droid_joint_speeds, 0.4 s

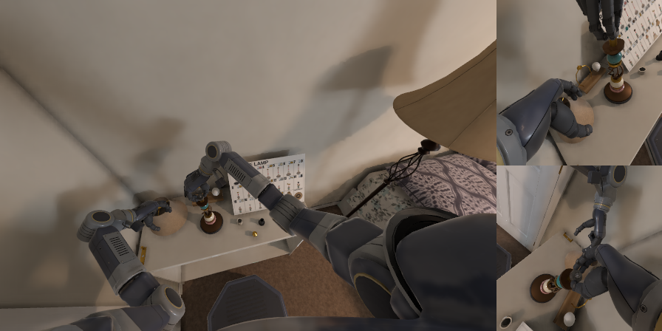R joints -11 44 -26 59 52 -83 -64, 481 99 297, 0 0 -100, -16 99 0, 21, tips 14 28 124, 24 64 125, 6 65 125, -10 43 56, -22 42 51. L joints -2 13 37 86 30 -87 -56, 453 271 223, -9 -19 -98, -90 43 0, 64, tips 15 -7 125, 24 -87 126, 6 -86 125, -10 -40 66, -21 -39 60. Torso joints 785. Base. Camera 109 -16 901, 62 -15 -77, -23 -97 0

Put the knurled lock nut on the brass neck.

[-0.04, -0.51, 0.02, 0.77, -0.97, 0.46, 1.66, 0.93, 0.000, 0.000, 0.000, 0.000, 0.000, 0.000, 0.000, 0.000, 0.000, 0.000, 0.000, 0.000, 0.000, 0.000, 0.000, 0.00, 0.00, 0.00, 0.00, 0.00, 0.00, 0.00, 0.33, 0.000, 0.000, 0.000, 0.000, 0.000, 0.000, 0.000, 0.000, 0.000, 0.000, 0.000, 0.000, 0.000, 0.000, 0.000, 0.000, 0.000, 0.000, 0.000]
